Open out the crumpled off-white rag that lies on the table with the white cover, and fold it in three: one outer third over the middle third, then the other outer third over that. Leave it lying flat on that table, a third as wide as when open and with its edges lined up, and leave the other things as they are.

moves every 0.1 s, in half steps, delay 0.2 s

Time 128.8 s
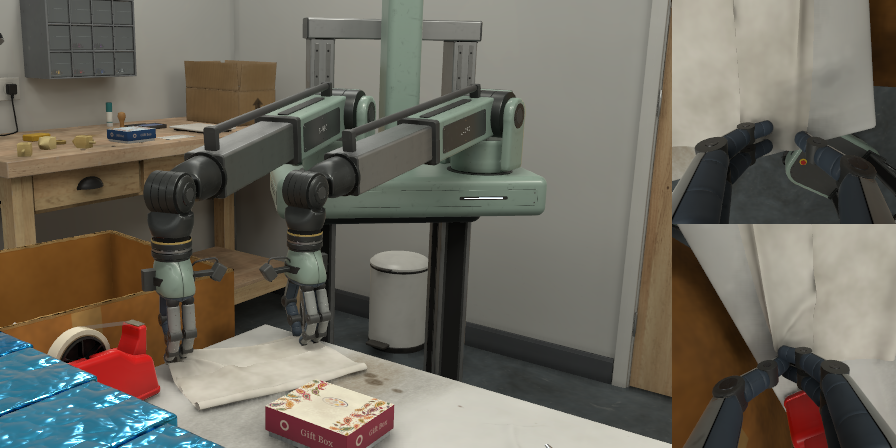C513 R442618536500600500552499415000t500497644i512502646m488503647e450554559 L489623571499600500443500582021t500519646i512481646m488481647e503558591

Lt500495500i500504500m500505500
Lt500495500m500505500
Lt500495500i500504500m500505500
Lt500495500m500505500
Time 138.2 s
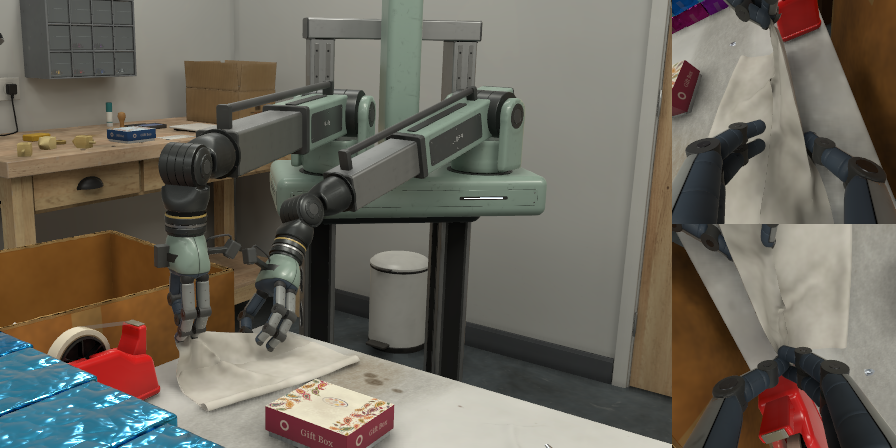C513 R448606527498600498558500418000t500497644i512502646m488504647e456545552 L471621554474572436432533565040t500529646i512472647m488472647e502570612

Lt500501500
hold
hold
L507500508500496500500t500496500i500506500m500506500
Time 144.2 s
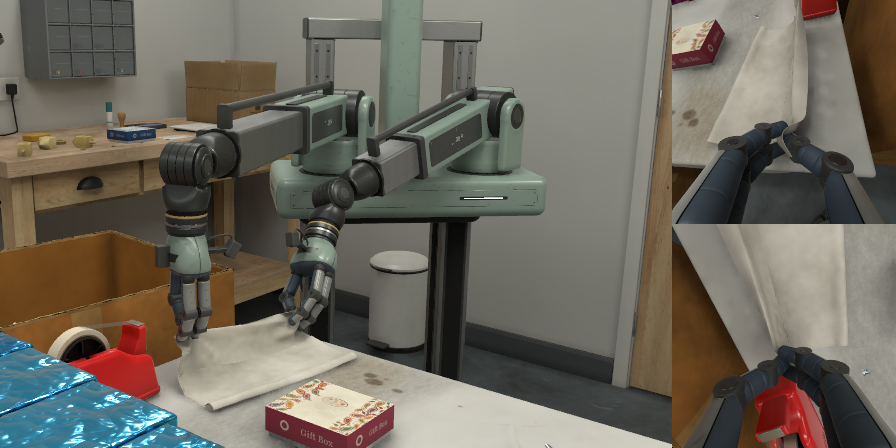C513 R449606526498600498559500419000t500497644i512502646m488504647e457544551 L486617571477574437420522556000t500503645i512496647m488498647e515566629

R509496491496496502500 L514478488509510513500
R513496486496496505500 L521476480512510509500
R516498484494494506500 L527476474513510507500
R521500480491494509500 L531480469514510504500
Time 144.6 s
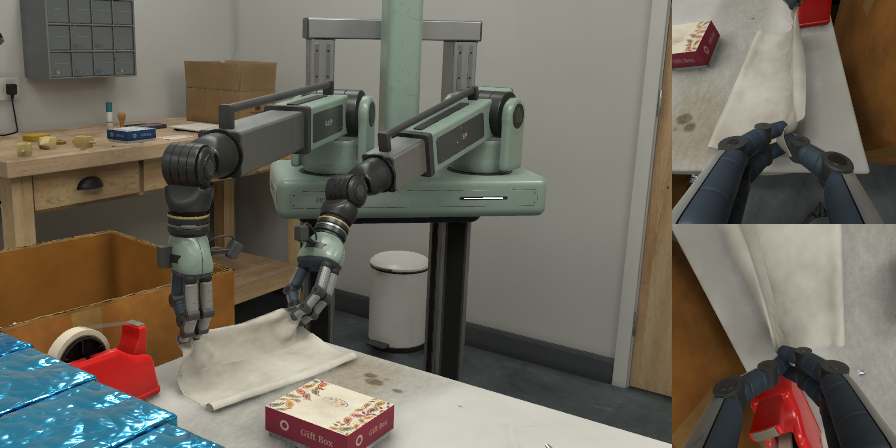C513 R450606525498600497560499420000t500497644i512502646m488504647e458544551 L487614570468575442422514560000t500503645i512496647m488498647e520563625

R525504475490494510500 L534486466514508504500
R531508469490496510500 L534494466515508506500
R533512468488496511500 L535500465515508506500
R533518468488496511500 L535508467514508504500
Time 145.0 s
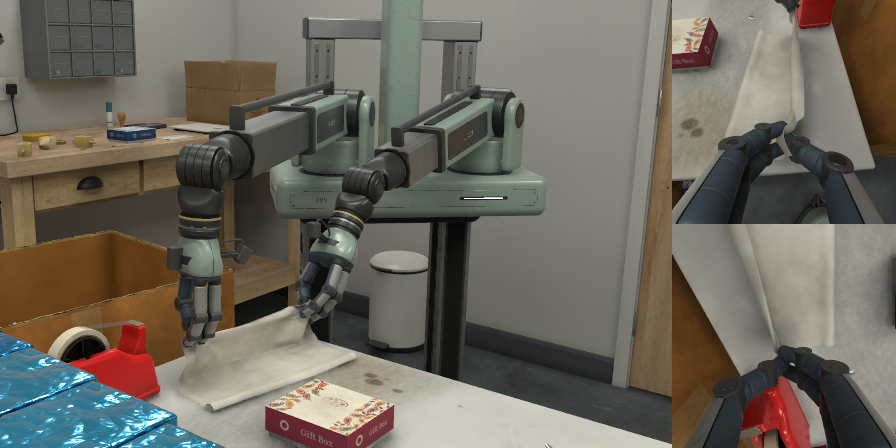C513 R453607521493600493563498422000t500497644i512501646m488504647e462545550 L492612565464578449424507565000t500503645i512496647m488498647e526560618

R534524470489496513500 L533512468510506501500
R530528472491498512500 L530516472507506501500
R529532473490498510500 L529520473504506500500
R526534477490498510500 L524520478502506499500
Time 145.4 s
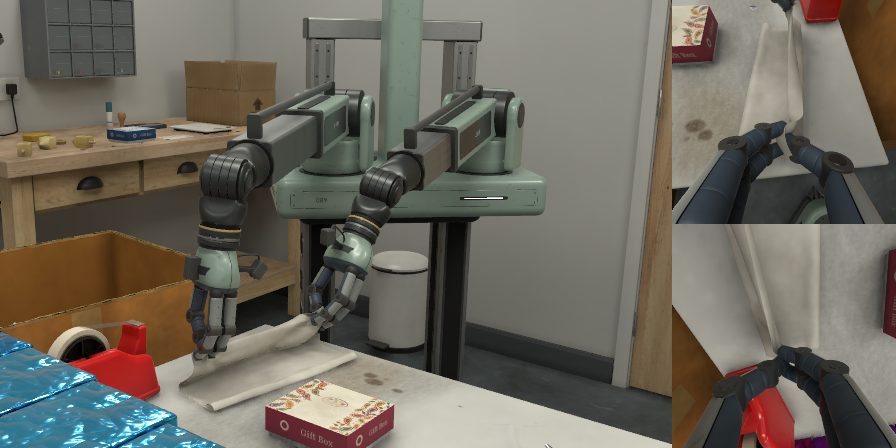C513 R457610516487598487564498424000t500497644i512501646m488504647e469548549 L497613560460581457427501568000t500503645i512496647m488498647e532559609

R523534480490498508500 L521520480501504497500
R517524486 L514514488
hold
R504504498498500501500
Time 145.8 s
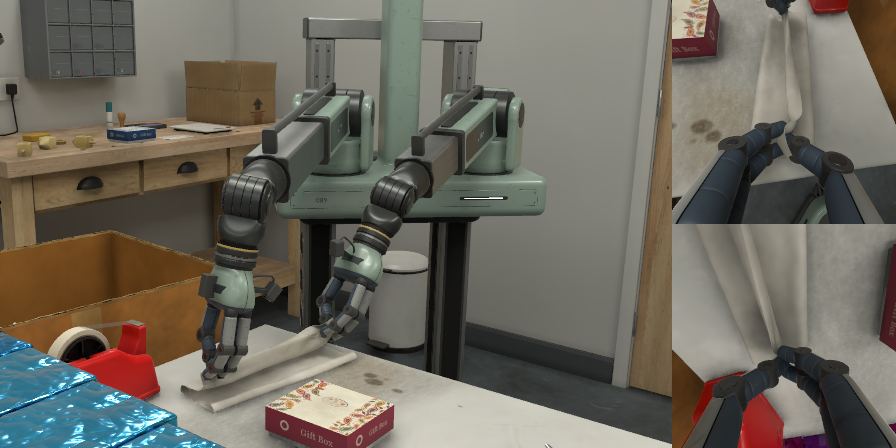C513 R461615512482597482565498424000t500497644i512501646m488504647e475553548 L500617556459582459429500571000t500503645i512496647m488498647e535562604

hold
hold
hold
hold
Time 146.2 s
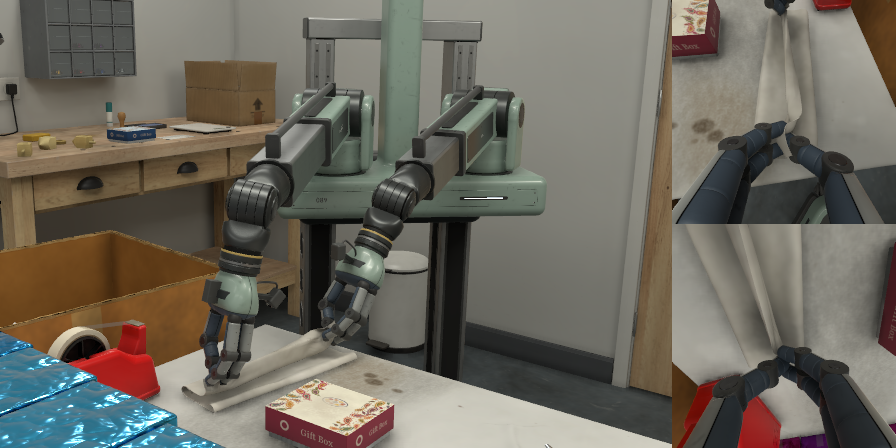C513 R462617512482596481565497424000t500497644i512501646m488503647e477555548 L501617556460582459429501571000t500503645i512496647m488498647e536562603

R502498499499500503500 L504498498504502503500
R504500498500500504500 L505500497508502507500
R505500497498500505500 L506500494511500508500
R505502497498500505500 L506500494512500509500
R507500496498500505500 L504500495512500509500
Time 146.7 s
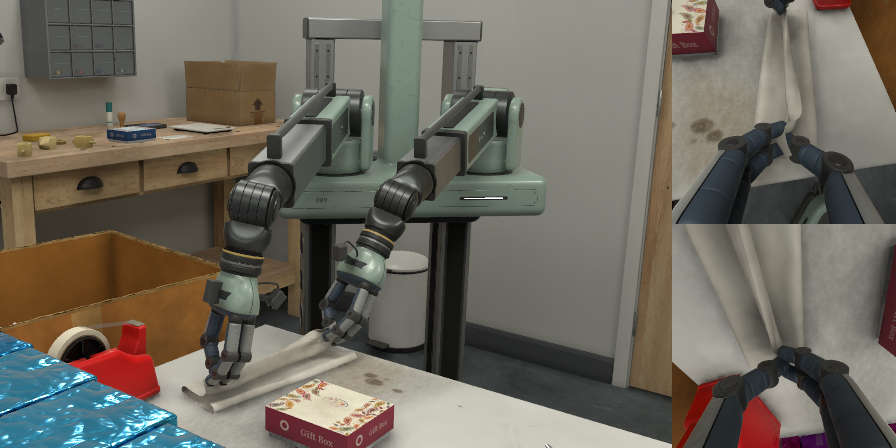C513 R462617511481596480565498424000t500497644i512501646m488503647e477555548 L501618555458582461430498571000t500503645i512496647m488498647e536562602

R507502496498502505500 L506500494515500510500
R507500496498502505500 L506500494514500508500
R505502497498500505500 L506500494514502508500
R504500498500500504500
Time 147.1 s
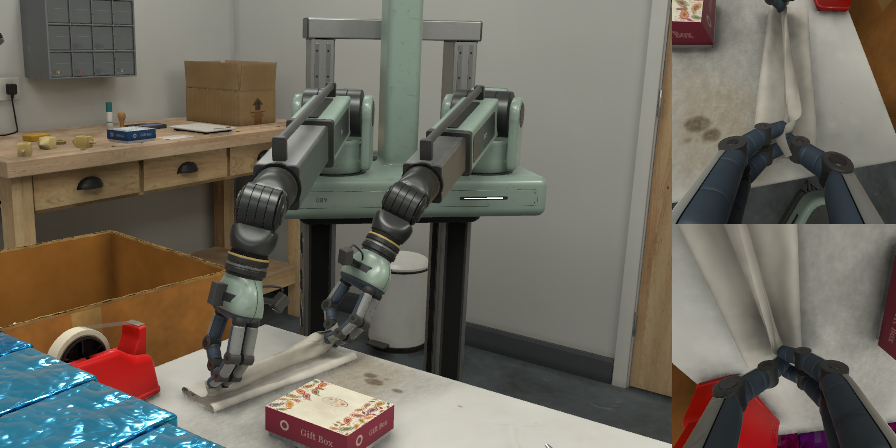C513 R463617511478595480565499424000t500497644i512501646m488503647e479556548 L502618554454582467430489570000t500503645i512496647m488498647e539563598

Rt500528480
hold
hold
R500496500499500498500i500478486 L503498501499500498500t500469478i500527484m500526484
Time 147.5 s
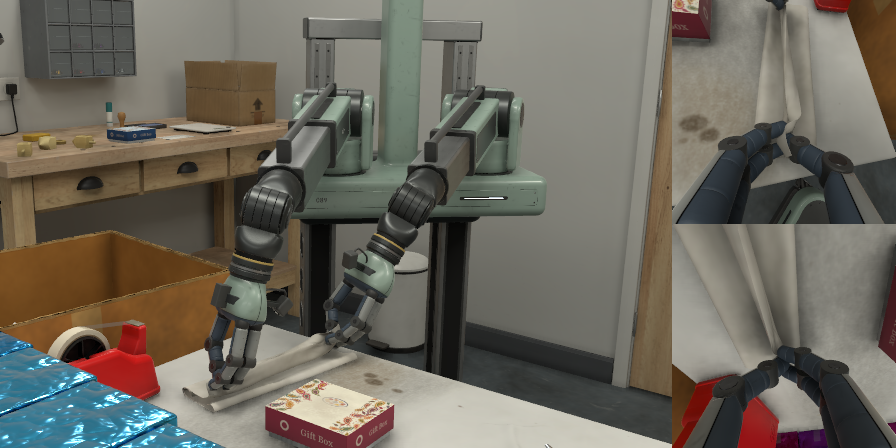C513 R464618510476595480565501424000t500497644i512501646m488503647e481557548 L502618554451583471431483570000t500503645i512496647m488498647e541563595

R502498499498500496500t500518488i500488492m500484490 L504498498498500496500t500480486i500517490m500515490
R501498497497500495500t500496498i500507499m500504498 L505498497499500494500t500503497i500497497m500495497
R503498496t500481502i500519501m500518500 L504498495499500494500t500519500i500483499m500483499
R503498496497498495500t500477503i500523502m500520501 L504498495499500494500t500523502i500480500m500478501
R505498497497498495500t500480502m500518501 L504500495497500495500t500522502i500482501m500479501
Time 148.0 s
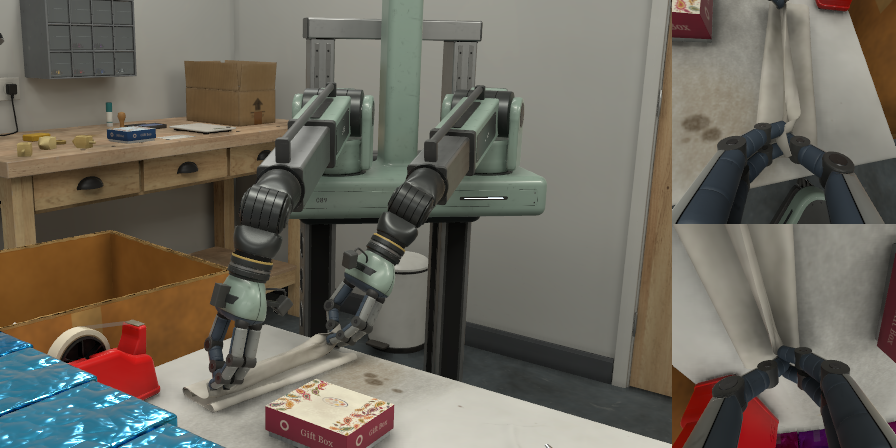C513 R464618510477595479565499424000t500497643i512502645m488504646e481557548 L503618554453583471431485570000t500503644i512496646m488498646e540563595

R504498498t500492500i500508500m500508500 L504498495497500495500t500509501i500492501m500490501
R504498498497500495500i500502500m500502500 L504498495496500493500t500501500m500497500
R503498496497500495500t500501500 L504498495498500492500m500501500
R503498496497500495500 L505498497498500492500i500501500
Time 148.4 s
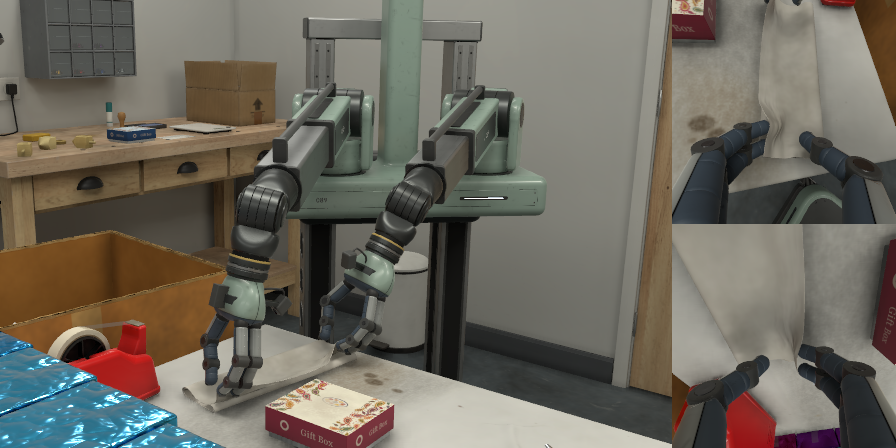C513 R464618509480595478566496425032t500475645i512523647m488524646e480557548 L504618553455584470430488570033t500526645i512476646m488476646e540562594

R503498496497498495500 L505500497499500494500
R505498497 L505500497497500495500
R506498494497498495500 L508498493495500491500
R510498492496498493500 L510498490492500489500
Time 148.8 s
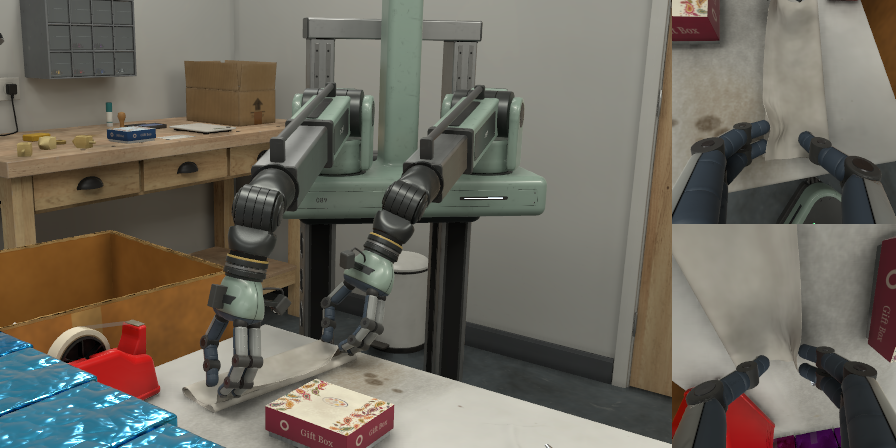C513 R464618509482596476566494425031t500476645i512523647m488523647e479557548 L504618552459586469430492571031t500524645i512477647m488476646e538562594

R510498490495498491500 L512498489489500488500
R512498489494498489500 L514498488486500487500
R512498489492500490500 L516498487486500487500
R514498488492500490500 L517498486486500487500
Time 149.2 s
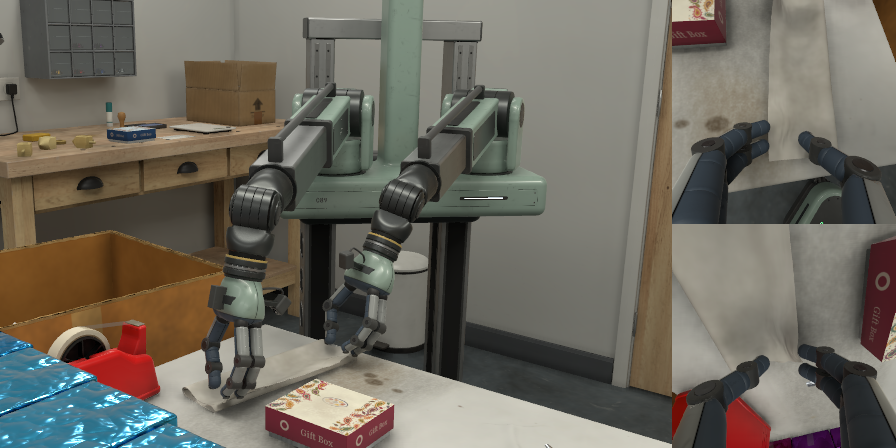C513 R466618508486596474566490426031t500476645i512523647m488523647e478557548 L506619551463587466429498571031t500524645i512477647m488476646e537561594

R516498487492498489500 L521498484486500487500
R520494482491498487500 L525498479486500487500
R522488481489498488500 L529490477488500486500
R522478479490498490500 L530480476490500490500
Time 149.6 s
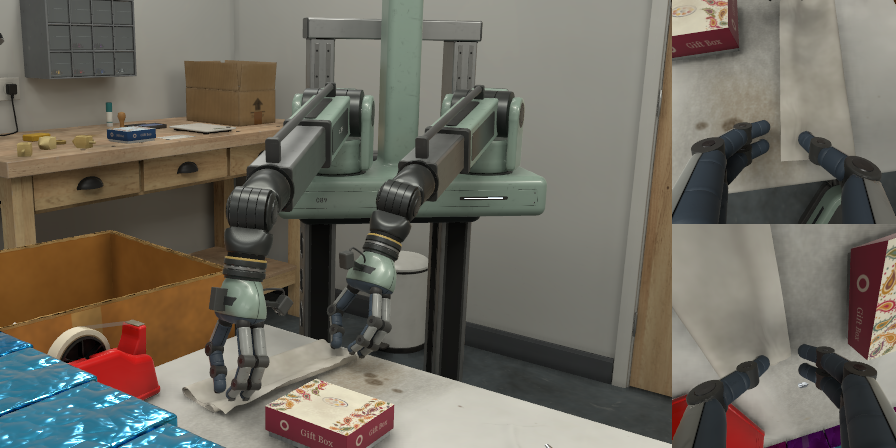C513 R468618505491595471566483426031t500476645i512523647m488523647e477557548 L508619548469586459430508571031t500524645i512477647m488476646e536561596

R518466483 L524466482493500492500
R514456488495498498500 L520456487
R511450494 L514450492
R509450495 L511450494
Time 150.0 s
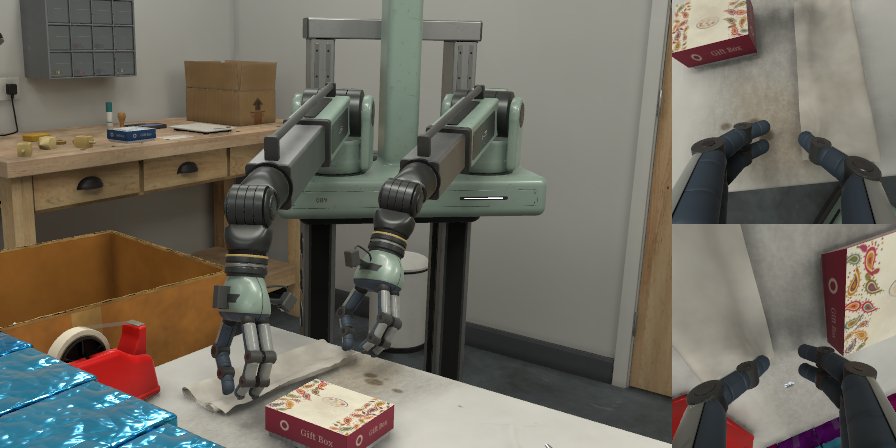C513 R471616502497594465565476428031t500476645i512523647m488523647e476556548 L513616544475585454431517570031t500524645i512477647m488476646e537560595

R505462497498500501500 L507462496
R504478498
hold
hold
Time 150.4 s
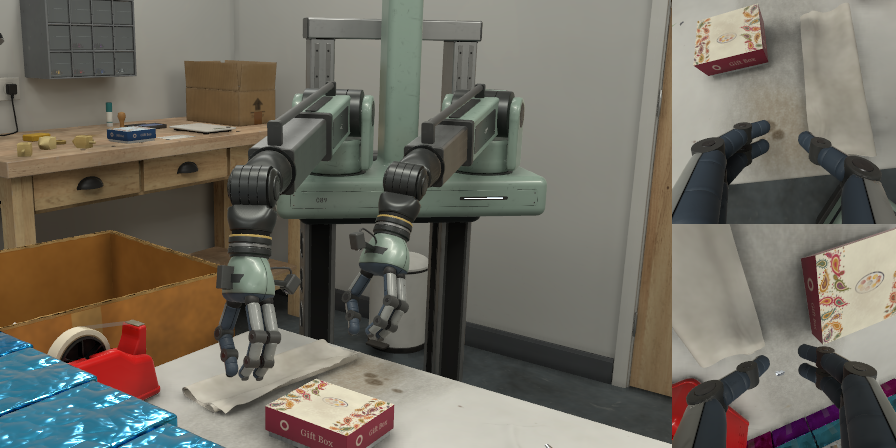C513 R473608501497593464566475429031t500476645i512523647m488523647e478550548 L515609543475585454431518570031t500524645i512477647m488476646e539554595

hold
R502480512503500501500t500494500i500506500m500506500 L506482506503498501500t500506500i500494500m500494500
R502460524505502502500t500483500i500517500m500517500 L513464511508498502500t500517500i500483500m500483500
R502432542508502502500 L521440518514496504500
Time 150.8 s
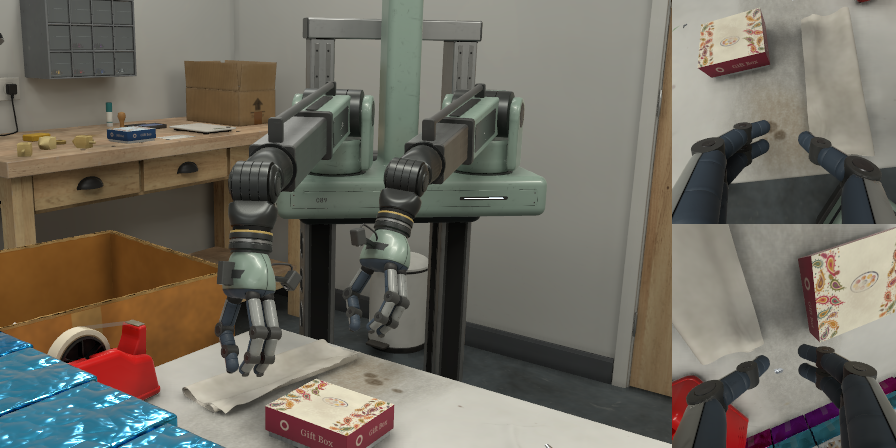C513 R473607501497593464566475429031t500476645i512523647m488523647e478549548 L515608543475585454431518570031t500524645i512477647m488476646e539553594

R502414558509502504500 L529424523518496504500
R499406573510500506500 L536418528519496501500m500495500
R495408587509500504500 L539420533518498499500
R489414597508500502500 L542430539514500497500
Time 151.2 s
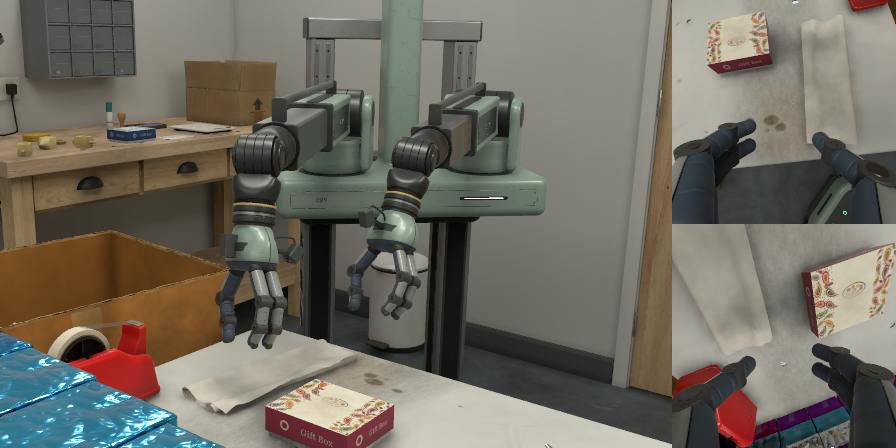C513 R473597508495595468565478428062t500460645i512539647m488539647e479541551 L518599546475588460429512570062t500540645i512461647m488461646e541546594

R484422604 L543438540511500496500i500499500
R483428610505500502500 L544442542509500495500
R481430611505500502500 L544444542509500495500
R482430608505500502500 L544446542507500496500
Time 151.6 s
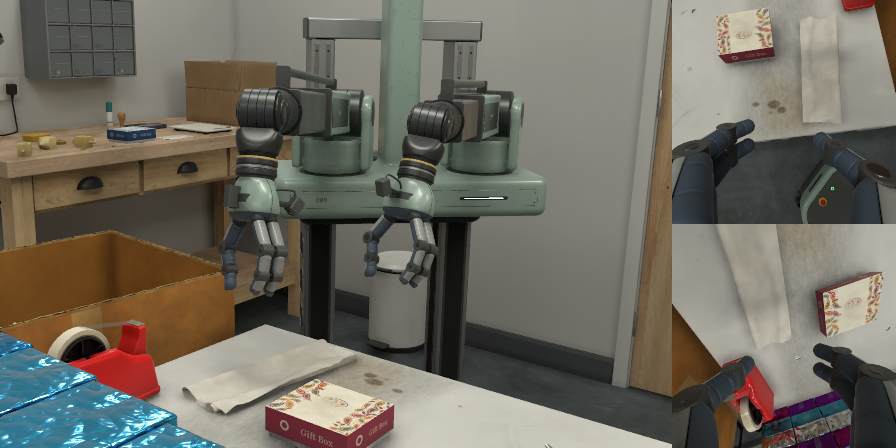C513 R471584523494596471566482427064t500459645i512540647m488540647e479529563 L525588552476591467429507570064t500541645i512460647m488460646e546535596

R482434605505500502500 L543448540507500496500
R485442593 L538456536506500494500
R488454575504502500500 L530464529
R494470547 L519476517
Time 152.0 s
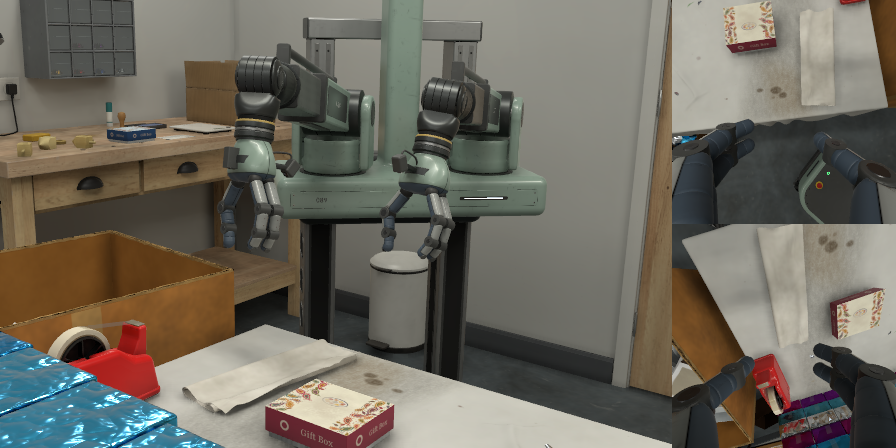C513 R468573540493596474566484427064t500459645i512540647m488540647e477520579 L532580558478593470429506570064t500541645i512460647m488460646e551527600

L509486509502500499500
hold
hold
R500498500
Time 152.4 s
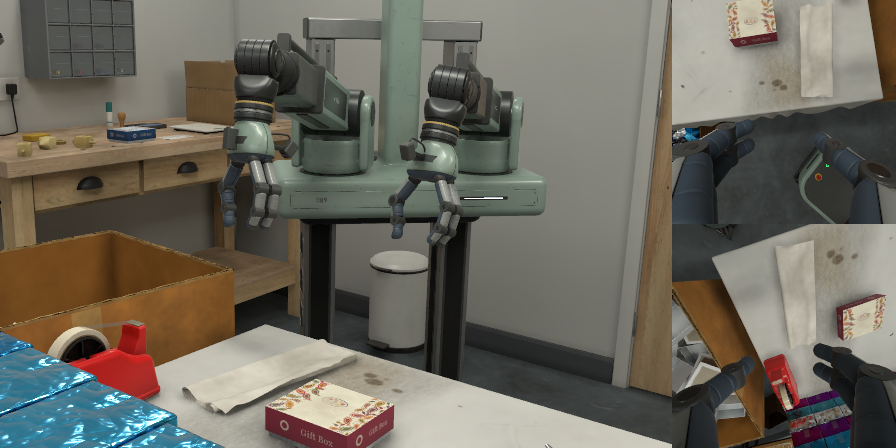C513 R467569548493597475565485426064t500459645i512540647m488540647e476515587 L535576561480594471429506570064t500541645i512460647m488460646e553523603

hold
hold
hold
hold
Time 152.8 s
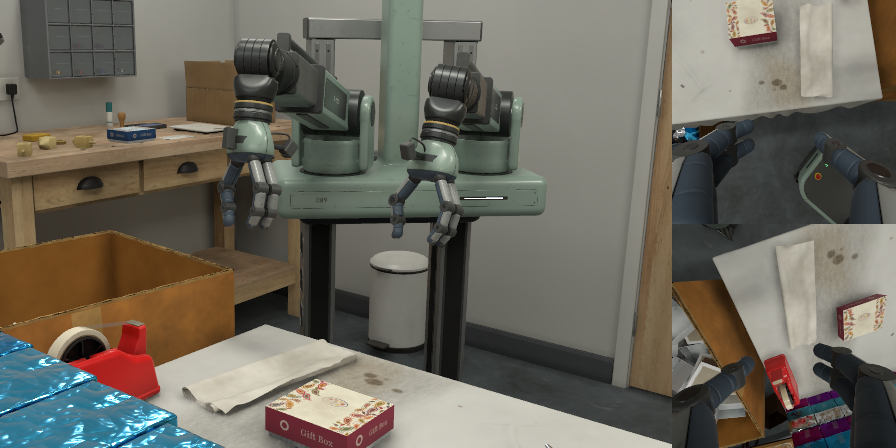C513 R467569548493597475565486426064t500459645i512540647m488540647e476515587 L535576561480594472429506570064t500541645i512460647m488460646e553523603

hold
hold
hold
hold
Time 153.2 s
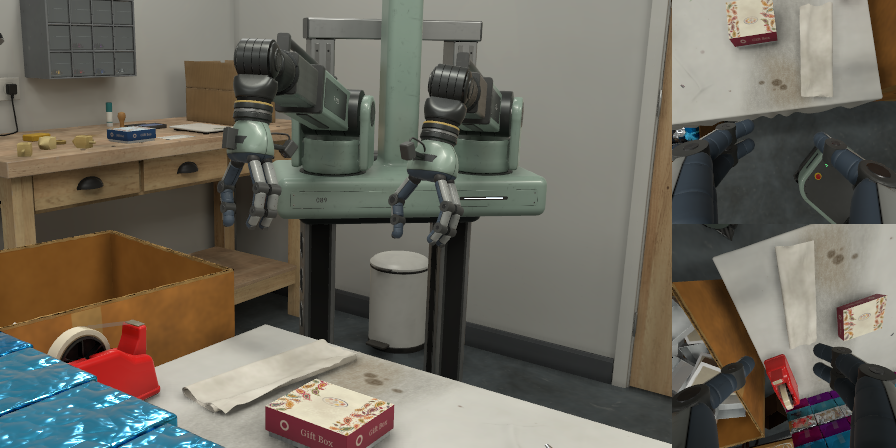C513 R467569548493597475565486426064t500459645i512540647m488540647e476515587 L534576561480594472429506570064t500541645i512460647m488460646e553523603

done
